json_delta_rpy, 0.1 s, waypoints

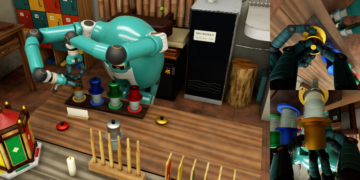R 366 -141 889, -80 30 -53, -34 -94 -1, 53, tips 0 -35 145, 12 35 147, -12 34 147. L 358 -137 921, 0 -1 -100, -82 58 -1, 6, tips 0 12 145, 12 -12 146, -12 -10 146. Base. Camera 1423 823 1723, -74 -41 -54, -47 88 -2

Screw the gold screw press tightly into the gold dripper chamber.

{"right": {"position": {"x": 0.1, "y": 0.2, "z": 0.2}, "rotation": {"roll": -0.4, "pitch": -0.2, "yaw": 0.2}, "grip": 0.46, "thumb": {"thumb_x": 0.0, "thumb_y": -3.0, "thumb_z": 0.0}, "index": {"index_x": 0.0, "index_y": 3.0, "index_z": 0.0}, "middle": {"middle_x": 0.0, "middle_y": 3.0, "middle_z": 0.0}}, "left": {"position": {"x": 0.0, "y": 0.0, "z": 4.0}, "rotation": {"roll": -0.1, "pitch": -0.3, "yaw": -0.1}, "grip": 0.09, "thumb": {"thumb_x": 0.0, "thumb_y": 3.0, "thumb_z": 0.0}, "index": {"index_x": 0.0, "index_y": -3.0, "index_z": 0.0}, "middle": {"middle_x": 0.0, "middle_y": -4.0, "middle_z": 0.0}}, "base": {"forward": 0.0, "left": 0.1, "turn_left": 0.0}}
